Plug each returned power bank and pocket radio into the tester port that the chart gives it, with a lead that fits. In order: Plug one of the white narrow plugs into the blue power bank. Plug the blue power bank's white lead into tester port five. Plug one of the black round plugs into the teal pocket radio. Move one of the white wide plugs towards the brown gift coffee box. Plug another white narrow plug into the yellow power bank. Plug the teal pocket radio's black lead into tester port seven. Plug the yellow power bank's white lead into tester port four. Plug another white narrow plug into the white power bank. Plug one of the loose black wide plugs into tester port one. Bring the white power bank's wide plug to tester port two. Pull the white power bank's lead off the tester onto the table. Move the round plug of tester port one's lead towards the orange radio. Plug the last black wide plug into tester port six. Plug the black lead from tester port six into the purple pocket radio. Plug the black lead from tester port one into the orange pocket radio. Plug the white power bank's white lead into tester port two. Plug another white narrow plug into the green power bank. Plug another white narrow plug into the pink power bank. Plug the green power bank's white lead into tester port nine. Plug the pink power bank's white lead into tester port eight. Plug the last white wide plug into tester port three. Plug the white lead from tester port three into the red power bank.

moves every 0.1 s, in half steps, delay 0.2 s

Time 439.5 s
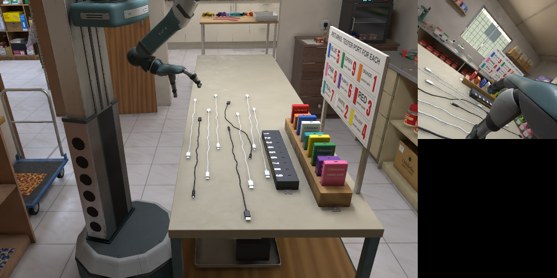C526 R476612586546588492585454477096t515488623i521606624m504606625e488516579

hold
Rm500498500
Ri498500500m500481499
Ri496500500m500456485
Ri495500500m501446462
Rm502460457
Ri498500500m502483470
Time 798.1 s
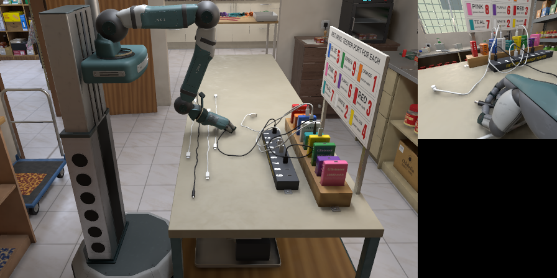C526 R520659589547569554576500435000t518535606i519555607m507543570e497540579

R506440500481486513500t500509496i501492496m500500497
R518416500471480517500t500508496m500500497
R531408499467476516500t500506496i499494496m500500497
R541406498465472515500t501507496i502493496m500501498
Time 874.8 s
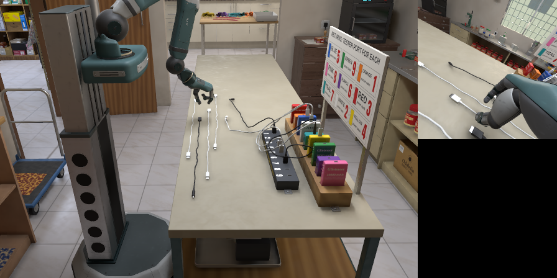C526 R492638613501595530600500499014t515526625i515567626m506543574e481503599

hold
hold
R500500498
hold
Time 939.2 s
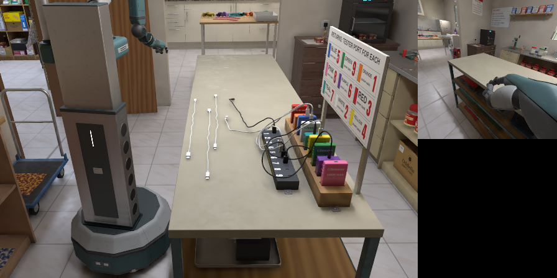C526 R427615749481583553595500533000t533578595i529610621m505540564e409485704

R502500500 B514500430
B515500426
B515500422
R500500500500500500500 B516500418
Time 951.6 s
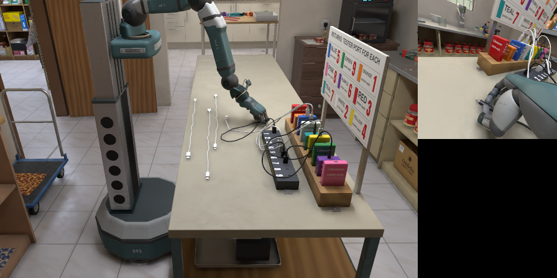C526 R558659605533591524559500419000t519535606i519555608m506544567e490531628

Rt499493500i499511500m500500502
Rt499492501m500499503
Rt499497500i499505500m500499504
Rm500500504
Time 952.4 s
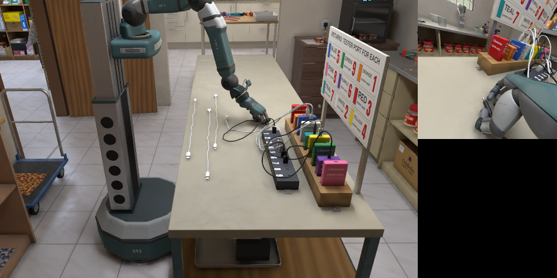C526 R558659605533591524559500419012t518528607i517566608m506543573e490531628

R497480497491484513500
R498490499
R500498500499498502500
hold
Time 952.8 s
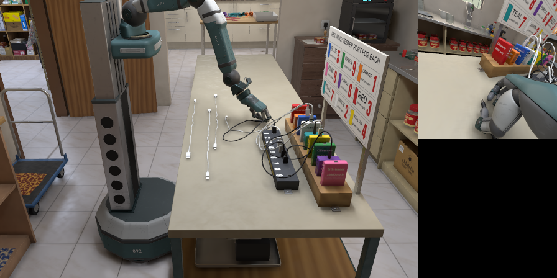C526 R557656605524595522566500425011t518528607i517566608m506543574e490527629

hold
R487482491487486507500t500502499i501498499
R477468481477470514500i501497499m500500497
R472478478469464516500i500498499m500501500
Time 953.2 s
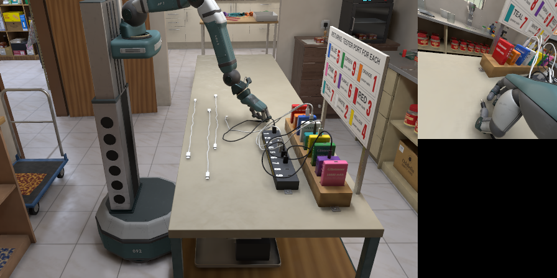C526 R556655604521596519569499428011t518529606i517566608m506543574e489526628

R471494476467462515500t500500501i499500500m500500501
R473502476466462513500t500499501
R473504476464462513500
R472504478464462513500
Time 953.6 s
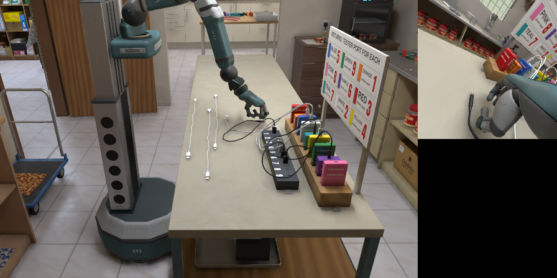C526 R549652598508600499586493450009t518530607i518564607m506543574e487521626

R474504478465462515500
R474508478465464515500
R476512477468468512500
R484518485480480509500
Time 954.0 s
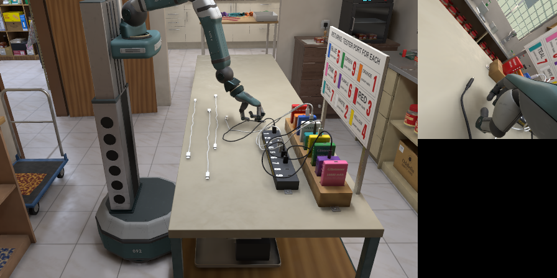C526 R543653593502596474598493479010t518529607i518564608m506543574e486521624

R493522496491490504500
R497522505
R496518516500498500500
R494510532500496500500
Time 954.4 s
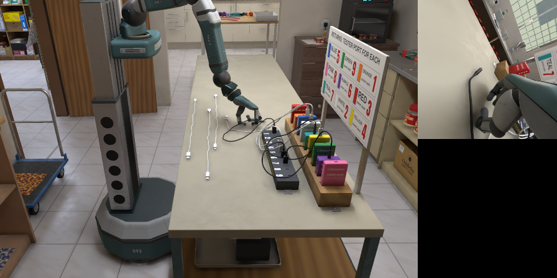C526 R541657591501593464599495490010t518529607i518564608m506543574e486525623

R491502548500492500500
R491502556500492500500
R494502557500490500500
R498502558500490500500
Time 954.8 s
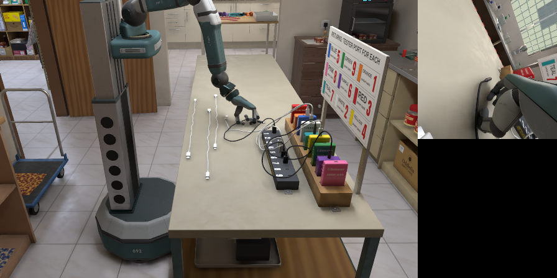C526 R540658600503593464600495495009t517529606i518564608m506543574e488524627

R504502557500490500500
R510502557500488500500
R514502556500488500500t501500500
R518502555500488500500
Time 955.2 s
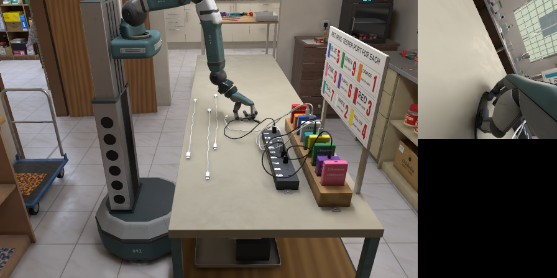C526 R540658611506593464600495503009t517529606i518564608m506543574e490523633

R523502552502490500500
R527500549502490500500
R525500543500490500500
R517502527
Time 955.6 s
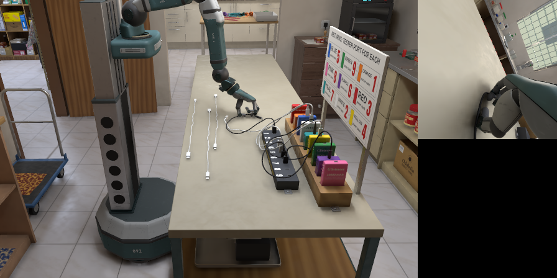C526 R545658622509593465599495511009t517530606i518564608m506543574e493524640

R507502513500498500500
R501500504
hold
hold
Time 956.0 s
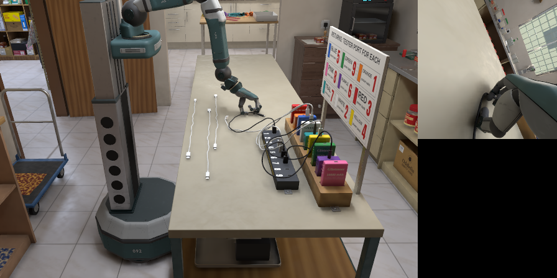C526 R547658626510593466599495514009t518530606i518564608m506543574e494524642

hold
Rt500499501
hold
hold
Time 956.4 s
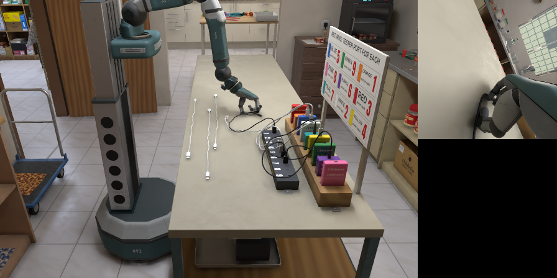C526 R547658626510593466599495514009t518530606i518564608m506543574e494524642

hold
hold
R500502500
hold
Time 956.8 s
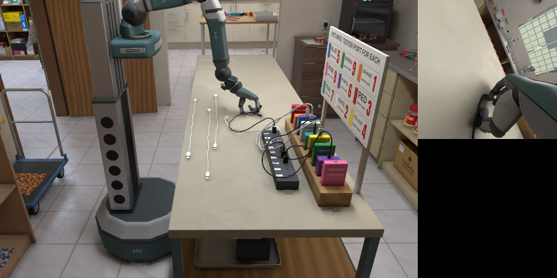C526 R547658626510593466599495514009t518529606i518564608m506543574e494524642

R503502505500498500500
R512502516500496500500
R518500524500494500500
R519500526500494500500
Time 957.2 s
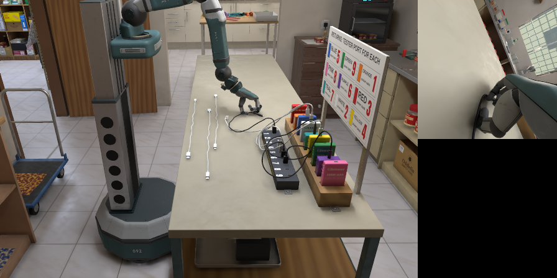C526 R548658627510593466599495515010t517529607i518564608m506543574e494524643

R515488517
R505470503t501500500
R508460492500502502500
R523460486501502504500t500501499
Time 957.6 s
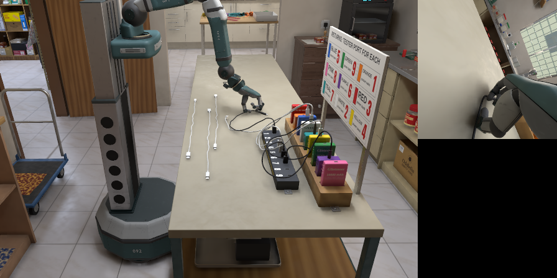C526 R551656631511593466598495518010t518529607i518564608m506543574e494522645

R533464484503502505500
R537468483504504507500
R530476486503502505500
hold
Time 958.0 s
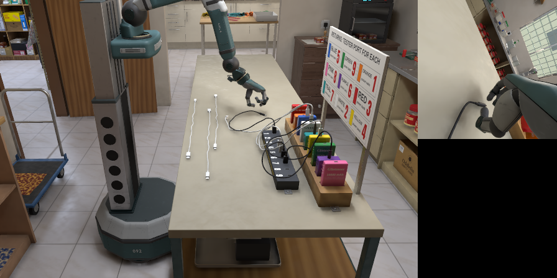C526 R557648627506594468599499516009t518529606i518564608m506543574e492516645

R501498498
R500500500500500500500
R500500500
R501514498495496497500
R503538495490492492500
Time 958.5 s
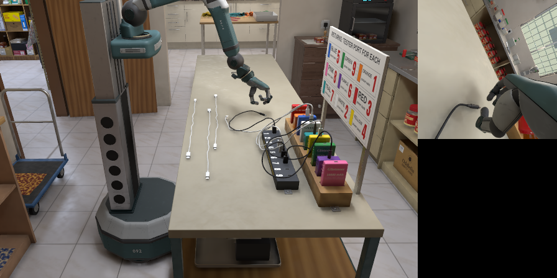C526 R558646627505595468599500515009t518529606i518564608m506543574e491516645

R505550495487490491500
R505548495488490493500
R503538497492494494500
R503526497
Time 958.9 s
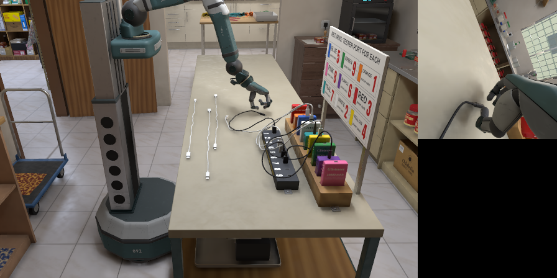C526 R559654625511592462598497521009t518529606i518564608m506543574e494525644

R501514498
hold
R500504500t500499501
hold
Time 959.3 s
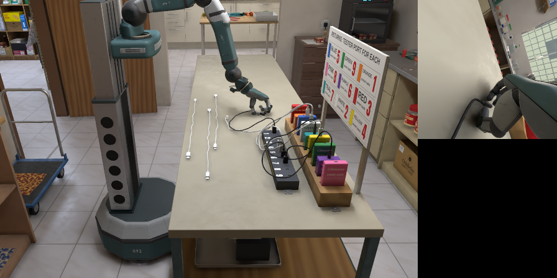C526 R560658625514591460597495523009t517530605i518564608m506543574e495528643

Rt500500501i500499500
Rt500504501i500495500
hold
Ri501495500
Rt501502500i501495500
hold
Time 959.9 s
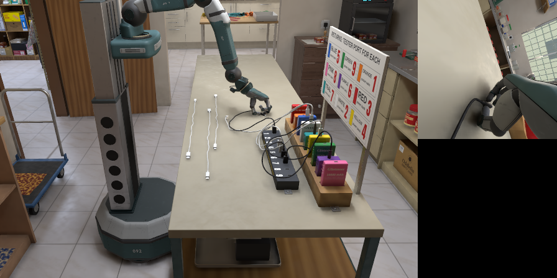C526 R560658625514591460597495523003t517533606i518560608m506543574e495528643

Rt501497500i500495500
Rt501499500i500499500m500500499
Rt501501499i500500499m500500497
Ri500500499
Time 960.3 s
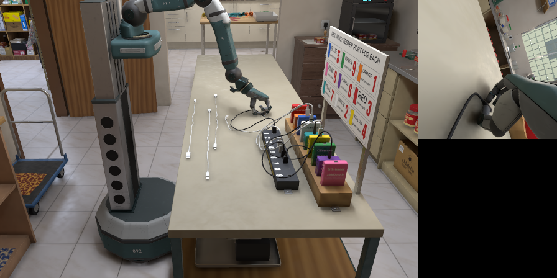C526 R560658625514591460597495523002t517533606i519556607m506543574e495528643

Rt500502500i500498500m500500497
Ri500498500m500500497
Rm500500497
hold
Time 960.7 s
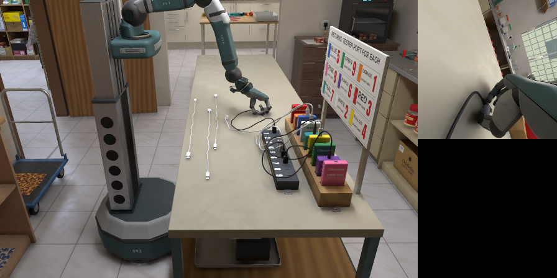C526 R560659625514591460597495523000t518534605i519556607m507543570e495528643

Rt500502500i500497500m500501498
R498504500491492498500
R498504500478480493500
R496504501467474490500
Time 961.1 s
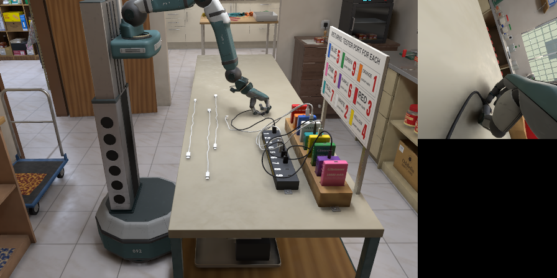C526 R560658625516589458597494525000t517535606i519556608m507544567e495529644

R498504500464472486500
R498504500473480490500
hold
R500504498496498499500
